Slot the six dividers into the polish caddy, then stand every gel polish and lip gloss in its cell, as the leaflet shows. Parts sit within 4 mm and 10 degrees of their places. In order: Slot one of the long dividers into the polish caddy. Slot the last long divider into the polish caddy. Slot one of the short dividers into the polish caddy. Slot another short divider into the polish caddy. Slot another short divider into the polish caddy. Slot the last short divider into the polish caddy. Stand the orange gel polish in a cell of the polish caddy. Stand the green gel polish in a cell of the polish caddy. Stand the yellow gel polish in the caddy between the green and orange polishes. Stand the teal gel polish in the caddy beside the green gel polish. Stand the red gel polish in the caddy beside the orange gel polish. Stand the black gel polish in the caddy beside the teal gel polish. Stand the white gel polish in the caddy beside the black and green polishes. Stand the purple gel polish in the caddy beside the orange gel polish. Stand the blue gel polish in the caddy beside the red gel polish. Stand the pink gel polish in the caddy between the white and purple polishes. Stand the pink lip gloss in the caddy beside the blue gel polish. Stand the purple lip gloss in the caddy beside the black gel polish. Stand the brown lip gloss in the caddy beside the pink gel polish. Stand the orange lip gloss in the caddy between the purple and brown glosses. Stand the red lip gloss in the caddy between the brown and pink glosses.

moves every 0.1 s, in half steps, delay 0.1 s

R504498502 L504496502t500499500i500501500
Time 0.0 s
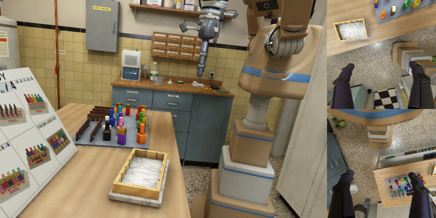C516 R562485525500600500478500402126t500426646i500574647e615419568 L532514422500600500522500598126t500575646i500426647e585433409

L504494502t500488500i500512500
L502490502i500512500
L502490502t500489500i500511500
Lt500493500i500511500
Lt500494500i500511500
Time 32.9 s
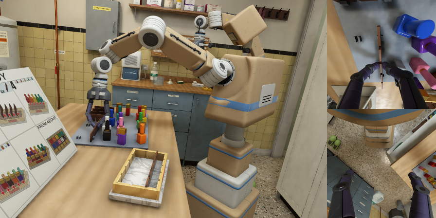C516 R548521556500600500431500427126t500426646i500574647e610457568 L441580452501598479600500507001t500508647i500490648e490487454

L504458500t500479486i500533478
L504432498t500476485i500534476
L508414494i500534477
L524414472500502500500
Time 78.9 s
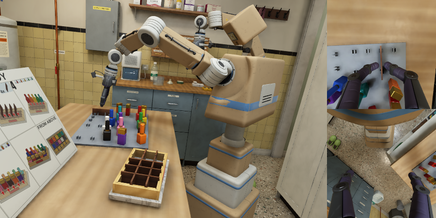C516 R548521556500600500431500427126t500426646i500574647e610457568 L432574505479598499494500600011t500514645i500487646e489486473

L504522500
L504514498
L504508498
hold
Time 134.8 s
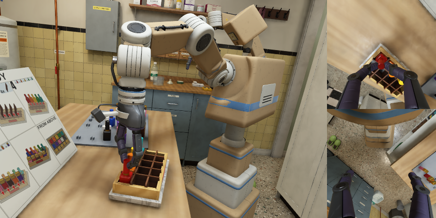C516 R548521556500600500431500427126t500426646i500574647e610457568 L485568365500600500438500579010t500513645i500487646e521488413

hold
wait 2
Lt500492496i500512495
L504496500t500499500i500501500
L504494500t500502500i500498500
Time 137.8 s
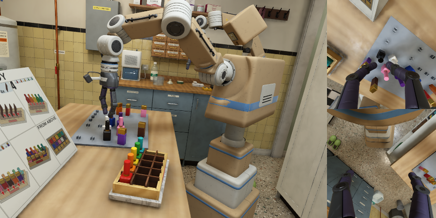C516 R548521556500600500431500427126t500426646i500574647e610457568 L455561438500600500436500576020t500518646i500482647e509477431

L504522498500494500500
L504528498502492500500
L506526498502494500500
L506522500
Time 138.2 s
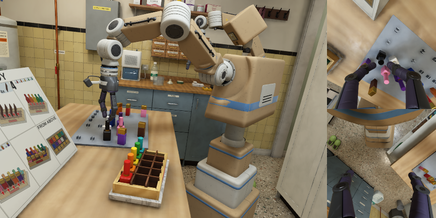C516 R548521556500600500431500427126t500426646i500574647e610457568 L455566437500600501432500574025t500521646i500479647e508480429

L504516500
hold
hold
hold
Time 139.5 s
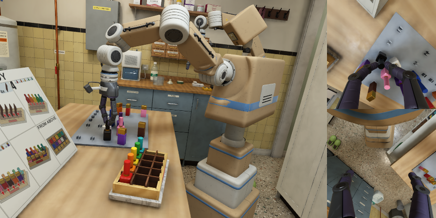C516 R548521556500600500431500427126t500426646i500574647e610457568 L455569437500600501432500573011t500514647i500486647e508481428

L518424488500502500500t500484492
L534418476500508500500
L549420461500512500500t500484493
L561430447500514500500i500524488e558468485
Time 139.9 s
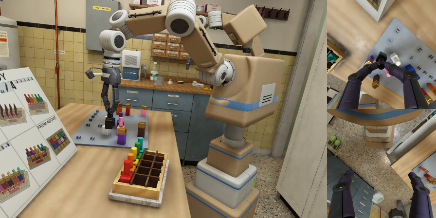C516 R548521556500600500431500427126t500426646i500574647e610457568 L459554434500600500434500575009t500513646i500487646e517471429

L571440439500516500500
L577454435500518498500
L577464435498518498500
L579474433498518498500
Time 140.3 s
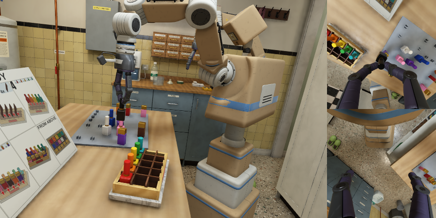C516 R548521556500600500431500427126t500426646i500574647e610457568 L472543423499600501442499582009t500513646i500487646e528467426

L581482431500518498500e560494481
L583494431500520498500e558516465
L577510435500518498500e549536453
L565534445498516498500e541544451
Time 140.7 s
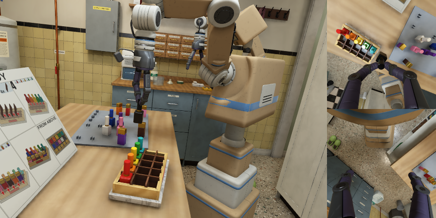C516 R548521556500600500431500427126t500426646i500574647e610457568 L488540409499600501454499589009t500513646i500487646e543466421

L549554457498512498500e533544456
L528560478e518534470
L512556492e504522484
L504544500e498512494
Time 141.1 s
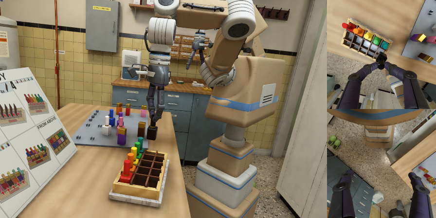C516 R548521556500600500431500427126t500426646i500574647e610458568 L498552400500600501461500592009t500513646i500487646e551476412

L502528502e498506496
L502512502e498502498
hold
L504498500
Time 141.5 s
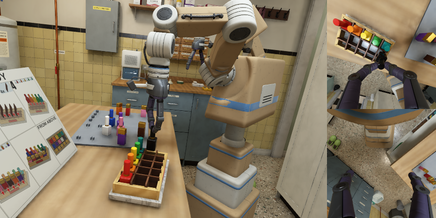C516 R548521556500600500431500427126t500426646i500574647e610457568 L498557400500600500461500592009t500513646i500487646e551476411

hold
hold
L502498500498496500500
L502502500496492500500
L502506500
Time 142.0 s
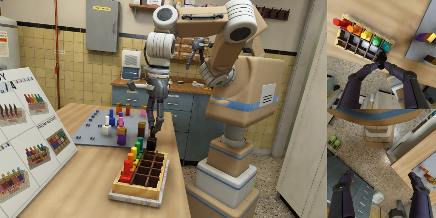C516 R548521556500600500431500427126t500426646i500574647e610458568 L498558400500600500460500592009t500513646i500487646e551476411

L502508502
L504508500500498502500
L504508498
L504508498
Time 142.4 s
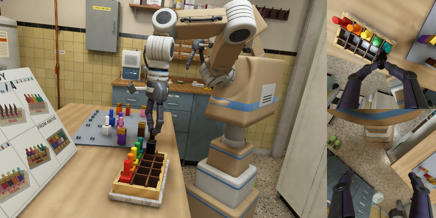C516 R548521556500600500431500427126t500426646i500574647e610458568 L498560400500600498457502590009t500513646i500487646e551478410

L502508500
L502508500
L502508502
L502508502
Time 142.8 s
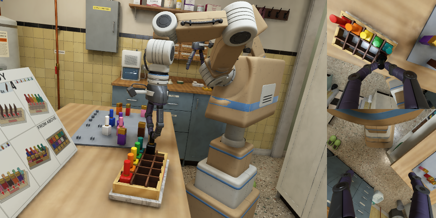C516 R548521556500600500431500427126t500426646i500574647e610458568 L498562400500600498457501590009t500513646i500487646e551479410

L502508502
L502508500
L502508500
L502508500
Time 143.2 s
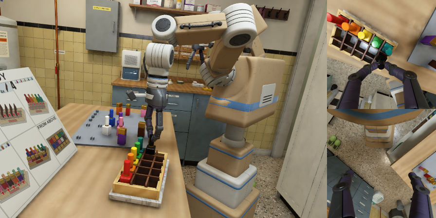C516 R548521556500600500431500427126t500426646i500574647e610458568 L498564400500600498457501590009t500513646i500487646e550480409

L504508500
L504510500
L502510500
L502506502
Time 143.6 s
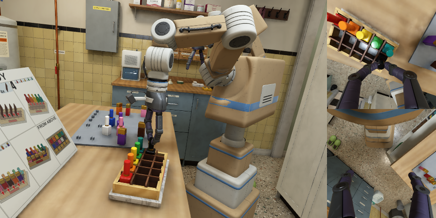C516 R548521556500600500431500427126t500426646i500574647e610458568 L498567400500600498457501590009t500513646i500487646e550482408

hold
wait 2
Lt500491496i500514494
Lt500499500i500502500
L504494500t500502500i500498500
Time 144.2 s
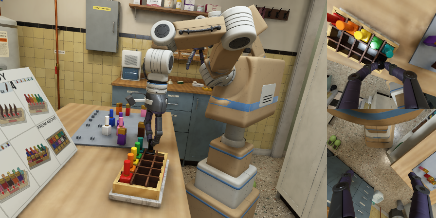C516 R548521556500600500431500427126t500426646i500574647e610458568 L498568400500600498457501590011t500513646i500486647e550482408

L502488500t500504500i500496500
L500470502
L496452508
L474450532t500501500e472468524
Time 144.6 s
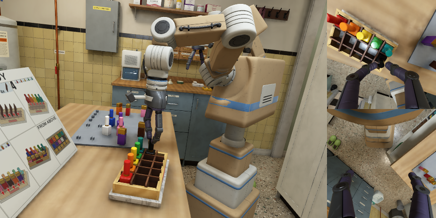C516 R548521556500600500431500427126t500426646i500574647e610458568 L497563401500600498457502590018t500517646i500482647e550479410

L449458561t500501500e446466531
L433474579502502498500t500501500
L425482585t500501500
L425490585
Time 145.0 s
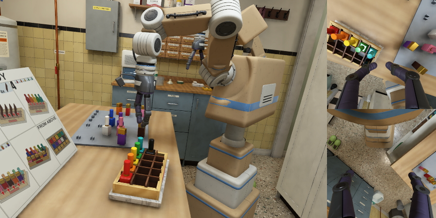C516 R548521556500600500431500427126t500426646i500574647e610457568 L484557415501600498458502591019t500518646i500482647e537474415

L427492585
L427492587e423492549
L427494585502500502500e425492557
L427498585502502502500
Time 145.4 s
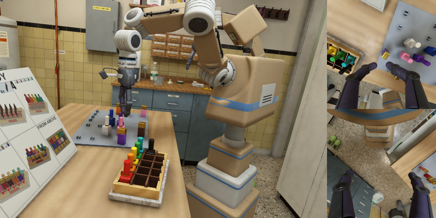C516 R548521556500600500431500427126t500426646i500574647e610457568 L468556432501600499458502591020t500518646i500482647e521472425

L429504581
L441508569
L451512557
L470516536
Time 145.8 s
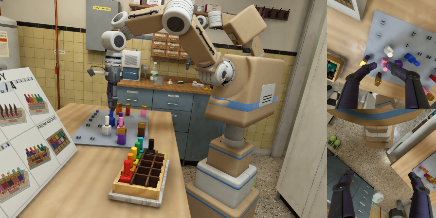C516 R548521556500600500431500427126t500426646i500574647e610457568 L455558447502600499458502591020t500518646i500482647e508474436

L484520518502500502500
L496512506
hold
hold
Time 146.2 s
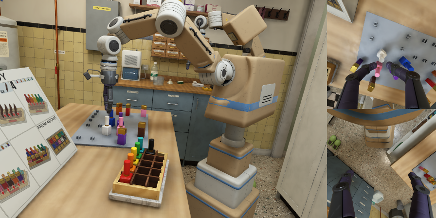C516 R548521556500600500431500427126t500426646i500574647e610457568 L452562449501600500458501591020t500518646i500482647e505476437

L504496500
L504500500t500503500i500497500
L502510500
L502520500500500502500
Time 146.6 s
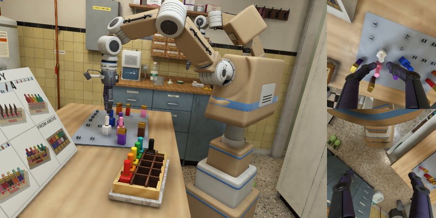C516 R548521556500600500431500427126t500426646i500574647e610457568 L452562449501600500458500591023t500521646i500480647e505476437

L502526500i500499500
L504526500500500502500
L504522498
L504516500
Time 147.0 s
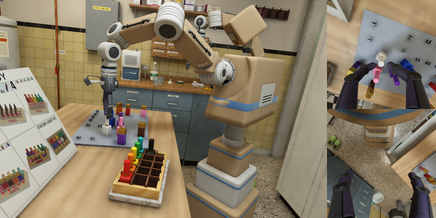C516 R548521556500600500431500427126t500426646i500574647e610457568 L452568449500600500458500591025t500521646i500479647e504479435

hold
hold
hold
L504498498t500495500i500505500
hold
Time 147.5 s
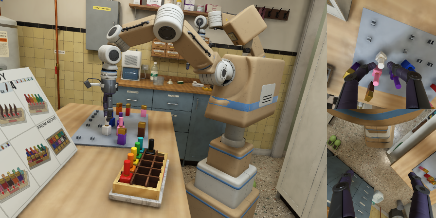C516 R548521556500600500431500427126t500426646i500574647e610457568 L452570449500600500458500591024t500520646i500480647e503480435

L504500500t500495500i500505500
Lt500495500i500505500
Lt500495500i500505500
L502492500t500498500i500501500
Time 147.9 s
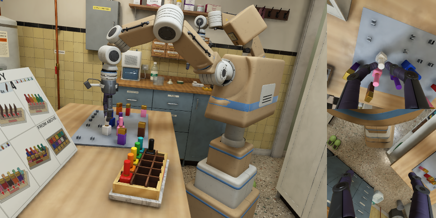C516 R548521556500600500431500427126t500426646i500574647e610457568 L452570449500600500458500591013t500515646i500485647e503480435

L504480500t500495498i500509496
L506464496t500489495i500518492
L514444486500498500500t500485492i500525487
L524432472500496500500i500523489
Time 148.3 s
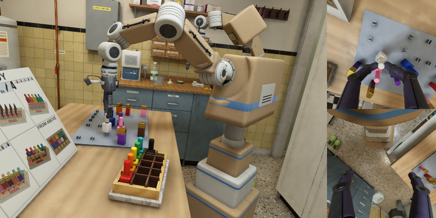C516 R548521556500600500431500427126t500426646i500574647e610457568 L453564448500600500458500591010t500513646i500486646e506477435

L539430453500494500500t500485493i500524489
L553438437500494500500
L559448427500492500500
L563456421500492498500
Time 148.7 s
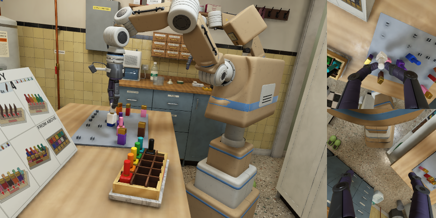C516 R548521556500600500431500427126t500426646i500574647e610457568 L462551436499600500454499589010t500513645i500487646e518471429

L563462419500492498500
L565466417498492498500
L567470417498490500500
L567474417498490500500
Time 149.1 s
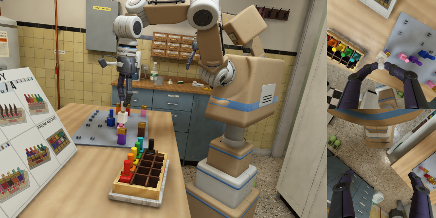C516 R548521556500600500431500427126t500426646i500574647e610457568 L475545420499600500448499586010t500513645i500487646e531468424

L567478417498490498500
L565484415498490498500
L567490415500492500500e538504483
L565500419500492500500e532516476
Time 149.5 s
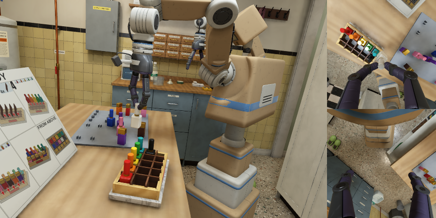C516 R548521556500600500431500427126t500426646i500574647e610458568 L488542403499600501443499582010t500513645i500487646e542467421

L557522429498492500500e526526470
L543542445498494498500e518526472
L526554470e508522478
L510554490e502522480
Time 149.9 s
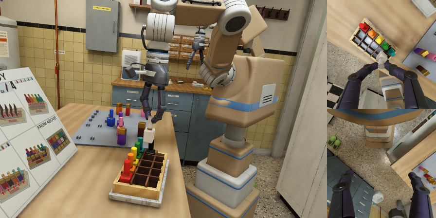C516 R548521556500600500431500427126t500426646i500574647e610457568 L497550391500600501439499580010t500513645i500487646e547472415

L502544500e500522482
L502530502e500518486
L502514502e498510494
hold
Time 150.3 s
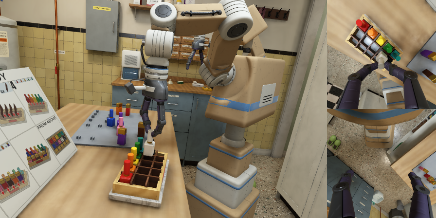C516 R548521556500600500431500427126t500426646i500574647e610457568 L497558391500600500439500580010t500513645i500487646e547475412

hold
hold
L502498500498498500500
L502500500496498496500
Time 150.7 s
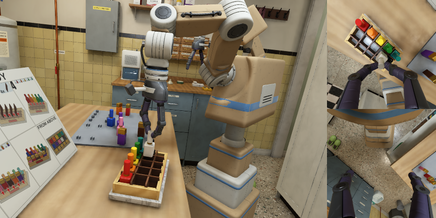C516 R548521556500600500431500427126t500426646i500574647e610458568 L497558391500600500439500579010t500513645i500487646e547475413

L502504500496498494500
L502506500
L502508500500500498500
L504508500
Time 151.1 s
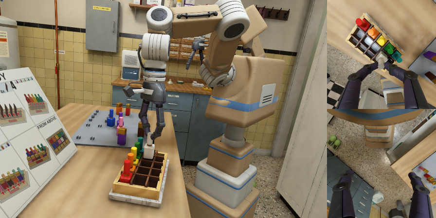C516 R548521556500600500431500427126t500426646i500574647e610458568 L497559391503600498439503579010t500513645i500487646e545475413

L504508500
L502508502
L502508502
L502508500
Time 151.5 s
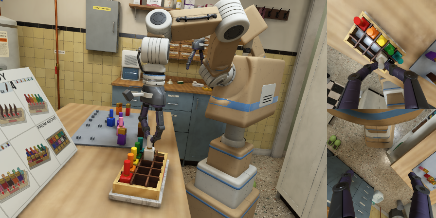C516 R548521556500600500431500427126t500426646i500574647e610458568 L497562391503600498439503579010t500513645i500487646e545476412

L502508500
L502508500
L502508502
L502508502
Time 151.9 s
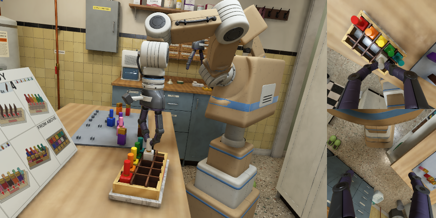C516 R548521556500600500431500427126t500426646i500574647e610458568 L496564391503600498439503579010t500513645i500487646e544478411

L502508500
L502510500
L504510500
L504508500
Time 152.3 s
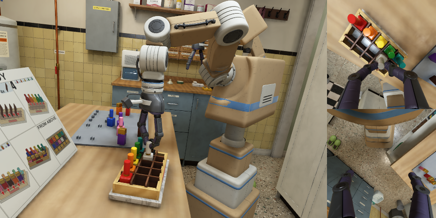C516 R548521556500600500431500427126t500426646i500574647e610458568 L496567391503600498439503579010t500513645i500487646e544479410

L504506500
L502504502
hold
hold
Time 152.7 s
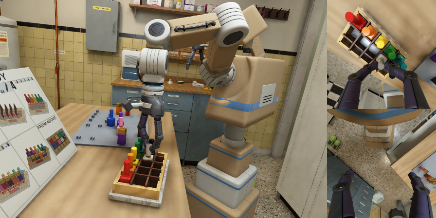C516 R548521556500600500431500427126t500426646i500574647e610457568 L496568391503600498439503579010t500513645i500487646e544480410

hold
L502498500t500492497i500514495
Lt500499500i500501500
L502494500t500502500i500498500
L502488502t500503500i500497500
L502470502
L500452508
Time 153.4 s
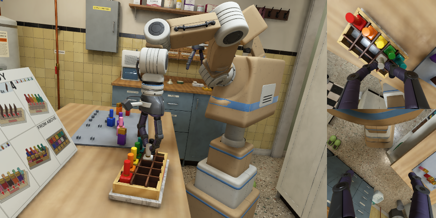C516 R548521556500600500431500427126t500426646i500574647e610458568 L496567391503600498439503579015t500516646i500484647e544478411

L490442530500496502500
L481440556500490502500t500501500i500499500
L469452578502486500500
L463470590502486500500t500502500
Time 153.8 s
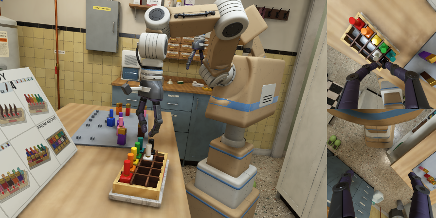C516 R548521556500600500431500427126t500426646i500574647e610458568 L493555399502600498435503576017t500517646i500483647e543473415

L459484599502486500500e464486520
L459488599502484502500e462490520
L459494601502484502500
L459498601502484502500
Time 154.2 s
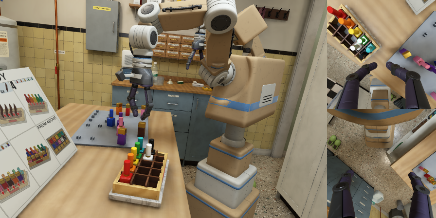C516 R548521556500600500431500427126t500426646i500574647e610457568 L485553416502600498428503570019t500519646i500482647e538470418

L459500599504484502500
L459502601504484502500
L461506599502486502500
L459508599502486502500
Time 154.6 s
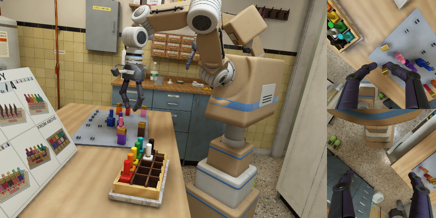C516 R548521556500600500431500427126t500426646i500574647e610458568 L474553439502600499420502560020t500519646i500482647e523472424

L461512597502484502500
L463514592502484504500
L469516578502488504500
L475518562502492502500
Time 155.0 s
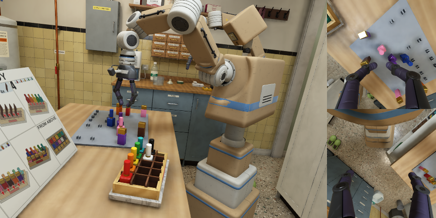C516 R548521556500600500431500427126t500426646i500574647e610457568 L466556458500600499414501551020t500519646i500482647e511473433

L485522540502494502500
L494522520
L500512506
hold
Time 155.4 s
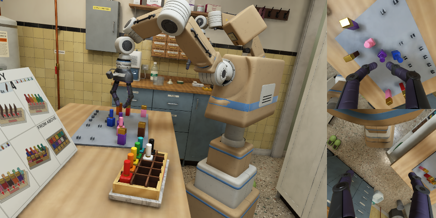C516 R548521556500600500431500427126t500426646i500574647e610457568 L462561466500600500412500548020t500519646i500482647e507475436

hold
hold
L502510500t500502501i500497500
L502522500
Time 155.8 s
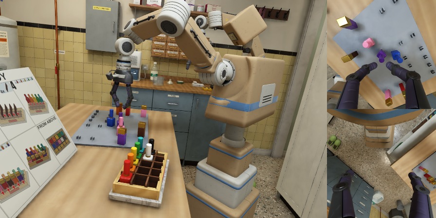C516 R548521556500600500431500427126t500426646i500574647e610457568 L462561466500600500412500548020t500519646i500482647e507475436

L502530500t500502500
L502528502500500500500
L504522502
L504514500
